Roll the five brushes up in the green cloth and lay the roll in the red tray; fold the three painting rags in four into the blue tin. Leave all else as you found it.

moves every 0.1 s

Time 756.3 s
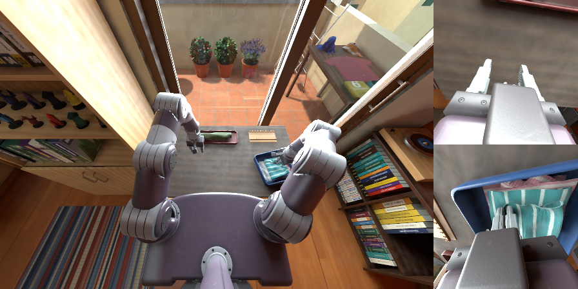C557 R603718359496599513524514404004e588599325 L470702369500600500600500492055e465582339 E500557

hold
R499500499500500500500
hold
hold
hold
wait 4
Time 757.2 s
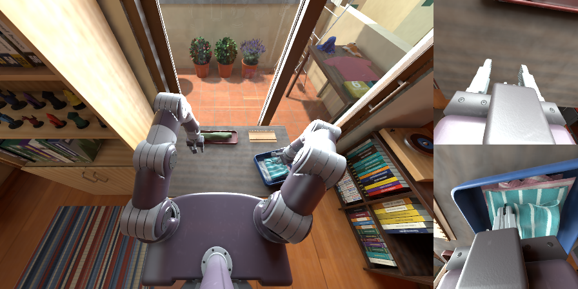C557 R603718359496599513525514404004e588599325 L470702370500600500600500492055e465582339 E500557

R500497500
R500493500
R501491500
R501491500500500500497
R500493500
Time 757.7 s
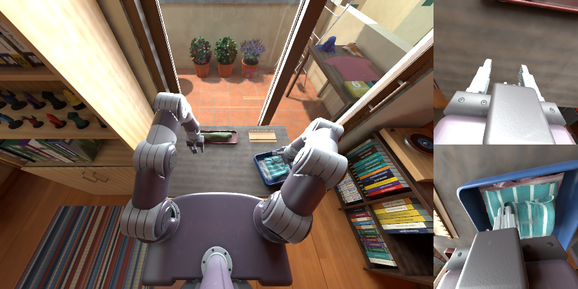C557 R603715359496599513524514404002e587597324 L470702369500600499600500492055e465582338 E500557

hold
R499499499500500500504
hold
hold
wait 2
R502498501
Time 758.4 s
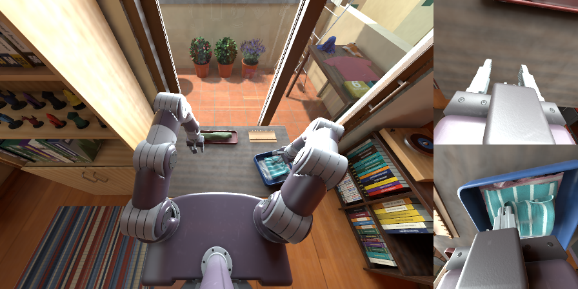C557 R603714359496599513524514404002e587596324 L470702369500600500600500492055e465582338 E500557

R505498502
R506498502
R506499502
R505499502
R504501502
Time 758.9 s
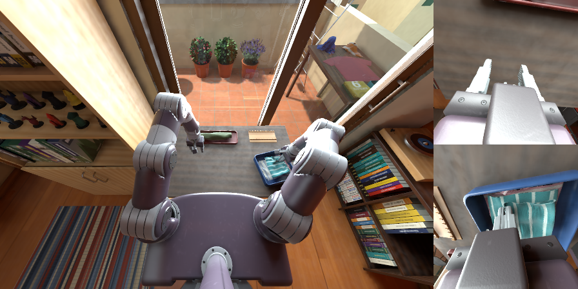C557 R607714361496599513524514404002e589597324 L470702369500600500600500492055e465582338 E500557

R503502501
R503503501
R503503501
R503502500
R501500500
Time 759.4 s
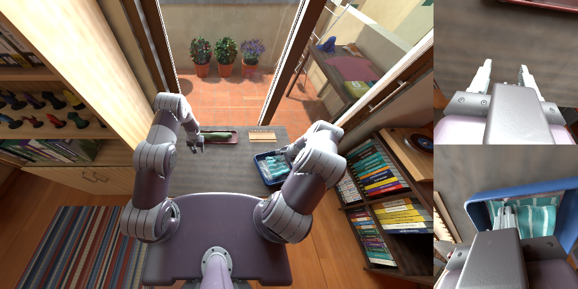C557 R609716362496599513524513404002e590600325 L470702369500600500600500492055e465582338 E500557

hold
hold
hold
R499499500500500500524
R499499501
R499499502
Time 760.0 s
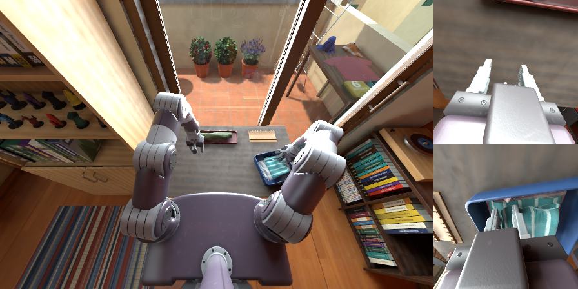C557 R608716363496599513524513404026e590600325 L470702369500600500600500492055e465582338 E500557

R498499502
hold
hold
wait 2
R499494500
R499489500
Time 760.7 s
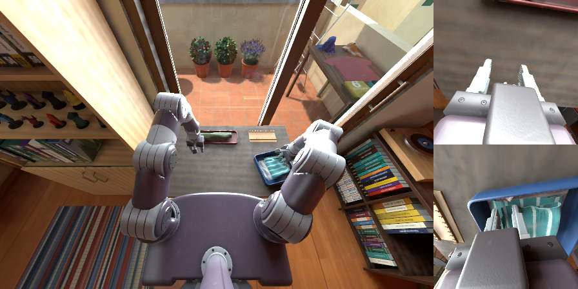C557 R608715363496599513524514404026e590600325 L470702369500600500600500492055e465582338 E500557

R499487500
R498487500
R498487499500498499500
R497486499499496499500
R495486497498492499500
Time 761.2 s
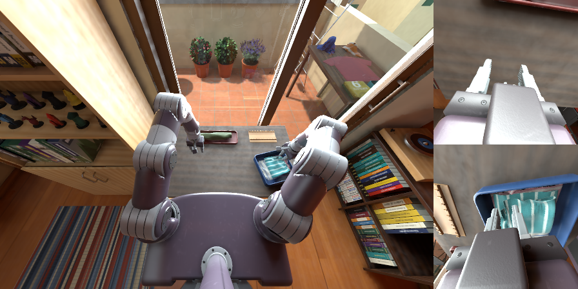C557 R607709363497599512528512405026e588594325 L470702369500600500600500492055e465582338 E500557

R493486496497487499500
R492486494497484498500
R492485494496483498500
R491486493496482498500
R491486493496481498500
